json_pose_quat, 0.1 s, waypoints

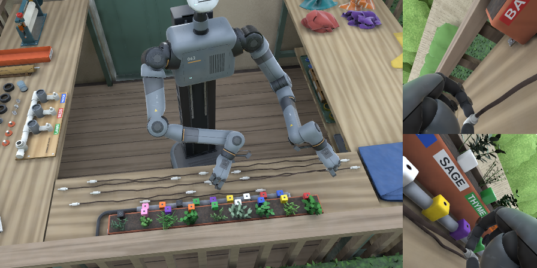R 541 -88 44, 1 -45 -89, 85 -47 25, 0, tips 15 36 107, 25 58 109, 6 45 63, -14 43 57. L 633 427 64, 7 43 -90, -98 -14 -14, 0, tips 15 -36 107, 25 -58 109, 6 -45 63, -14 -43 56. Base. Camera 1265 -318 1412, -59 14 -80, 27 96 -3
{"right": {"position": [0.541, -0.088, 0.044], "rotation": [0.207, 0.850, 0.472, -0.108], "gripper": 0.000, "thumb": [0.015, 0.036, 0.107], "index": [0.025, 0.058, 0.109], "middle": [0.006, 0.045, 0.063], "ring": [-0.014, 0.043, 0.057]}, "left": {"position": [0.633, 0.427, 0.064], "rotation": [0.190, -0.746, 0.628, 0.115], "gripper": 0.000, "thumb": [0.015, -0.036, 0.107], "index": [0.025, -0.058, 0.109], "middle": [0.006, -0.045, 0.063], "ring": [-0.014, -0.043, 0.056]}, "base": [0.000, 0.000, 0.000]}

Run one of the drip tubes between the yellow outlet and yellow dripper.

{"right": {"position": [0.543, -0.087, 0.062], "rotation": [0.182, 0.878, 0.440, -0.049], "thumb": [0.019, 0.045, 0.103], "index": [0.024, 0.047, 0.102], "middle": [0.006, 0.045, 0.062], "ring": [-0.013, 0.043, 0.056]}, "left": {"position": [0.637, 0.412, 0.094], "rotation": [0.155, -0.784, 0.598, 0.060], "thumb": [0.019, -0.050, 0.100], "index": [0.024, -0.044, 0.100], "middle": [0.006, -0.045, 0.062], "ring": [-0.013, -0.042, 0.056]}, "base": [0.000, 0.000, 0.001]}
